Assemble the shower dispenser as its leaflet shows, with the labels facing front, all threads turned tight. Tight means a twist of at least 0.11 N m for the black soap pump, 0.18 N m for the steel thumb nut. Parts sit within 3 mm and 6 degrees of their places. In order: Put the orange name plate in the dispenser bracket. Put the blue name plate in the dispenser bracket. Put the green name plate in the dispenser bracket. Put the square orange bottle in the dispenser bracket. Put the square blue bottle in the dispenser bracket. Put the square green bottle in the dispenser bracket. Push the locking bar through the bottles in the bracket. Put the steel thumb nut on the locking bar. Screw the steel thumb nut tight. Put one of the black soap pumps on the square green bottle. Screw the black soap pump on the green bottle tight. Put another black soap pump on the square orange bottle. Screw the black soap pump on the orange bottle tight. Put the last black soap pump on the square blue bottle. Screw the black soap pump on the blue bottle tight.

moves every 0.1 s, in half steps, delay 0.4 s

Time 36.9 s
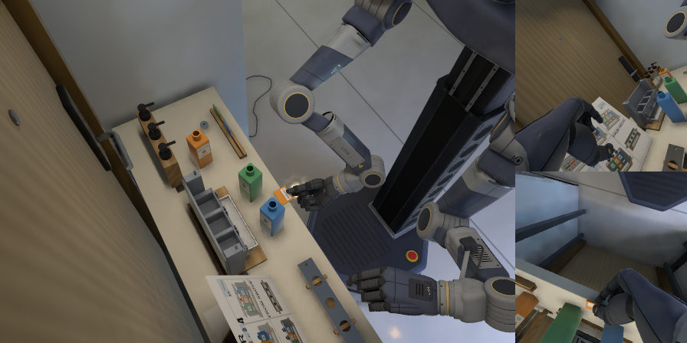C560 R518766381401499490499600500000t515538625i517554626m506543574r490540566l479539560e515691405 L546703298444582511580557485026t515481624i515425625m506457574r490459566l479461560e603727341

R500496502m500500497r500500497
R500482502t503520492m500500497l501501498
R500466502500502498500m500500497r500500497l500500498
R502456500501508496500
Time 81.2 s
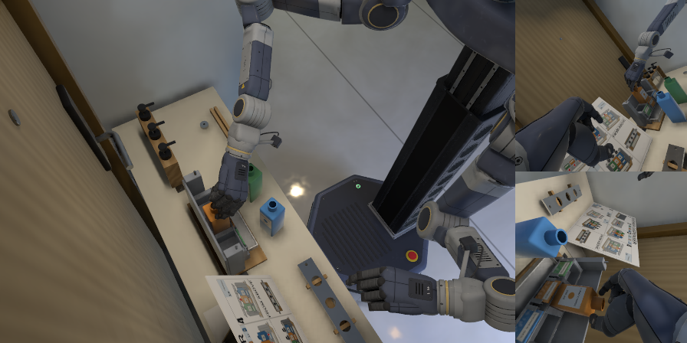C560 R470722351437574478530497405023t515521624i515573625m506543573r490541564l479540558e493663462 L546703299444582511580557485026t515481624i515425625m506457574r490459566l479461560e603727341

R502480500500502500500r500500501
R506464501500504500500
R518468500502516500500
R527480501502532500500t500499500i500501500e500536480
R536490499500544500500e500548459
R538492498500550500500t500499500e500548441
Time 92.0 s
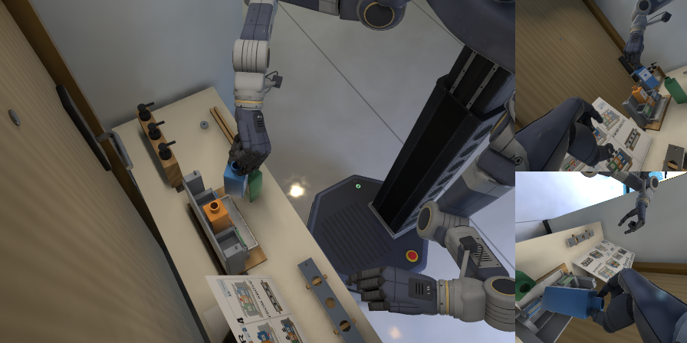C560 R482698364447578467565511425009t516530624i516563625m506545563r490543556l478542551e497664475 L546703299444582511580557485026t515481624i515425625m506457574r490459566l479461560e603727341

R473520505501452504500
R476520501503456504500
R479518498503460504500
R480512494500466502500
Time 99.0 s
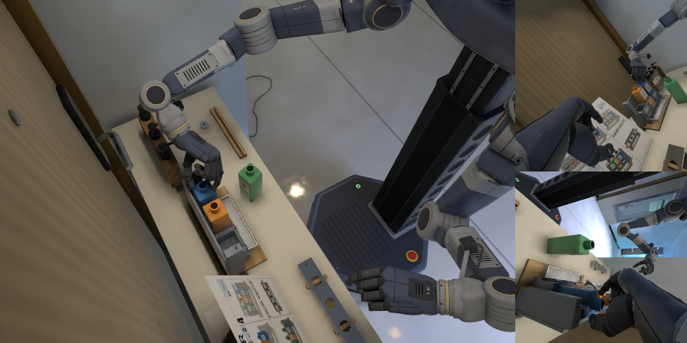C560 R461722365492576435599502489023t515520624i516573625m506543574r490540565l478539559e494677448 L546703299444582511581557485026t515481624i515425625m506457574r490459566l479461560e603727341

R508468529509528492500t500499500i500501500 L472514544487530494500
R509478537510540488500t500498500i500502500e512506571 L468518553485536495500
R510482541509546486500e517506574 L463518558483540495500
R512482540509548484500e520506571 L459520561481544498500
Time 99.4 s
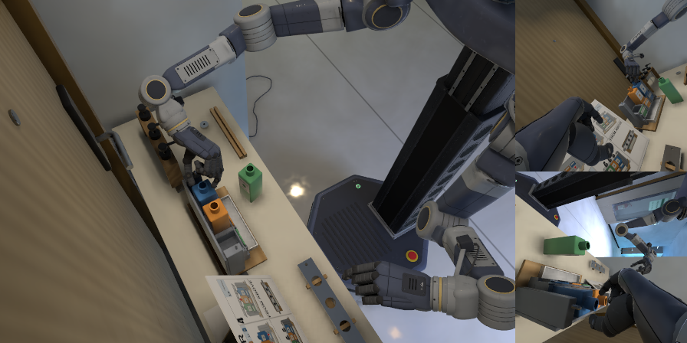C560 R462717366491576435599502488023t515520624i516573625m506543574r490540566l479539560e494676450 L543704302446583512580556477025t515481624i515425625m506457574r490459566l479461560e603727341

R512482538509548484500e523504567 L457520562480546500500
R512482538509548482500e525502562 L459520563480544500500
R512482538506548480500e529500562 L459518563480544502500
R512482538502548481500e530500557 L459516563481544506500
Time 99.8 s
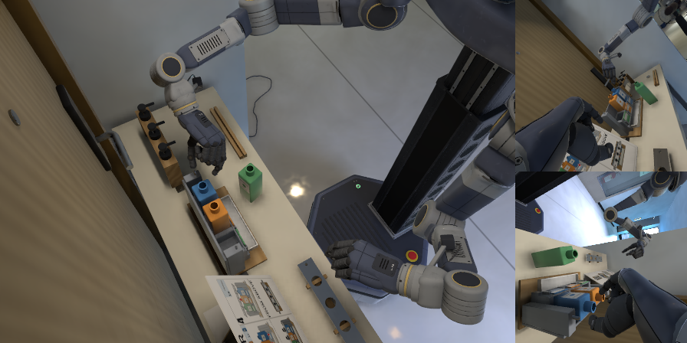C560 R463713374479582446591495458026t515518624i516575625m506543574r490540566l479539560e497677464 L536708314453587516572548449025t515481624i515425625m506457574r490459566l479461560e601726341

R512480538500548482500e531498555 L459516563481544508500
R514482538500550480500e533494555 L459516563481544508500
R513480536498550480500 L459516561482544510500
R513480536496548480500 L459514561482544512500
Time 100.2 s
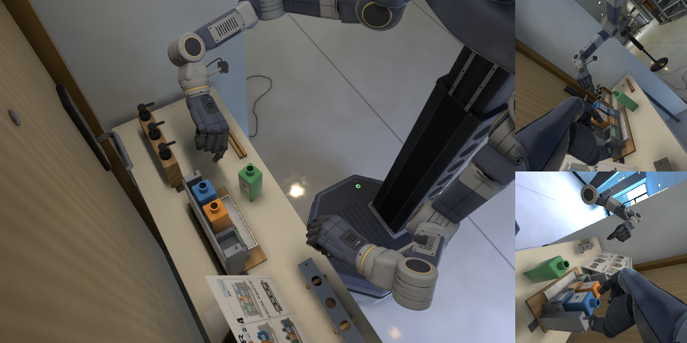C560 R465709383473587460568487428026t515518624i516575625m506543574r490540566l479539560e503677479 L526713328458589518549538422024t515481624i515425625m506457574r490459566l479461560e596725340

R514478538495548483500 L459512563484544513500
R514478538493548483500e542482549 L459512563487544515500
R515478536491548484500e544478548 L459512561487544517500
R515478536489548484500e545478544 L459510561489544518500
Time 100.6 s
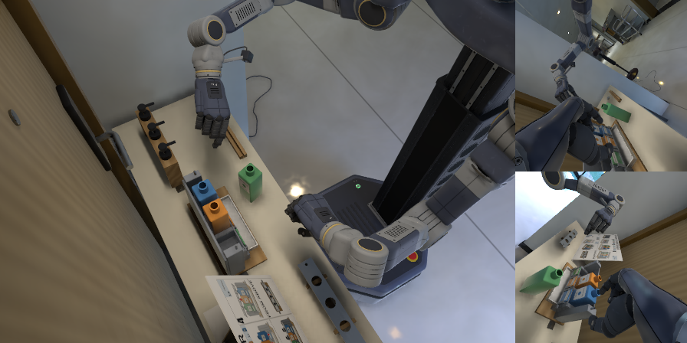C560 R467706391473591469535479409026t515518624i516575625m506543574r490540566l479539560e510676491 L517717342459589519517528406024t515481624i515425625m506457574r490459566l479461560e591723339

R517478535487548484500e547474542 L459510561491544518500
R517476533487548486500e547470540 L461508559491544518500
R516476531486548489500e545474532 L462508556493542518500
R516476529486544489500e542480526 L465506552495536517500
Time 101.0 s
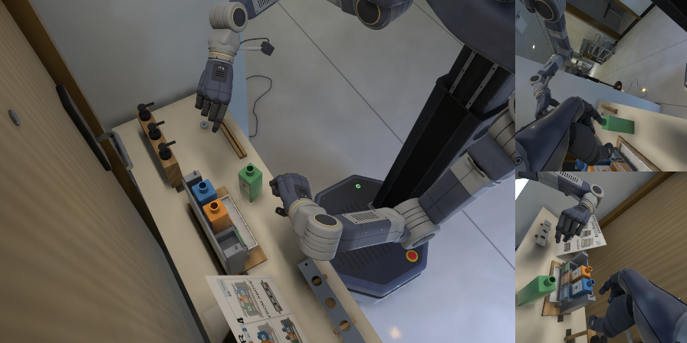C560 R470701400474593472497471404026t515518624i516575625m506543574r490540566l479539560e520673502 L507719356456586524482517403024t515481624i515425625m506457574r490459566l479461560e583719338

R515478526486538491500 L470506545497532517500
R516482521489534494500 L473504538499530515500
R516484517491530496500 L476504533500526512500
R511484514491524496500 L481504528500520510500
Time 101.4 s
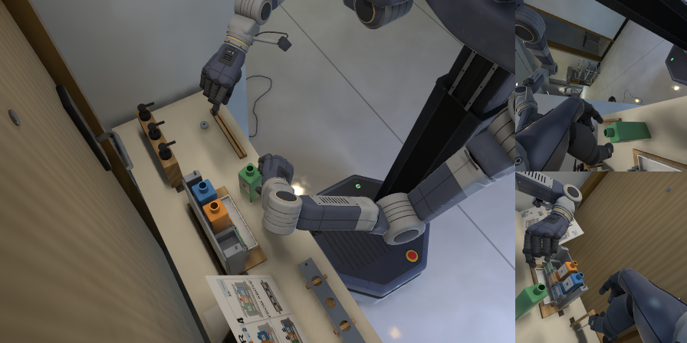C560 R473696407473592472461463416026t515518624i516575625m506543574r490540566l479539560e531667511 L498722369454582534450508414024t515481624i515425625m506457574r490459566l479461560e573713338

R509486513493518497500 L484506524502514508500
R508492509496512499500 L491504514501508504500
R507496503 L497500507500504502500
L502498500
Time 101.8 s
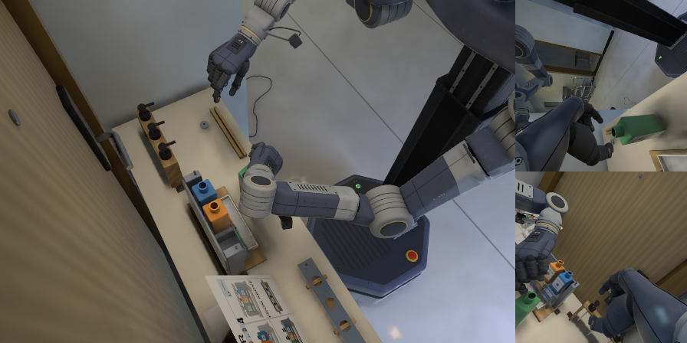C560 R475693411471591471442459429026t515518624i516575625m506543574r490540566l479539560e539668515 L492722377454578542434502425024t515481624i515425625m506457574r490459566l479461560e566707340

hold
hold
hold
hold
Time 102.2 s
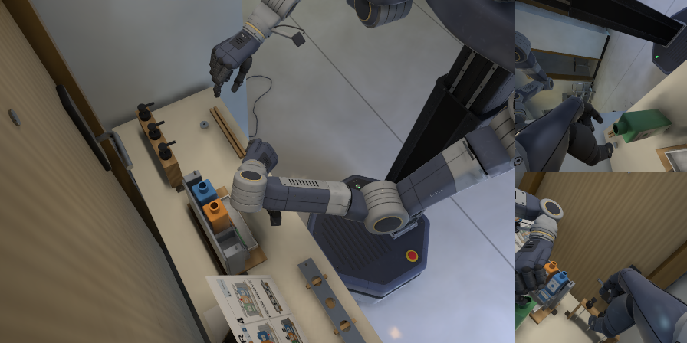C560 R476691413469590470435457437026t515518624i516575625m506543574r490540566l479539560e542671515 L490723381455577546428500430024t515481624i515425625m506457574r490459566l479461560e563704341

R504498497 L504498497
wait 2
L504502499
L504512501
L504524501
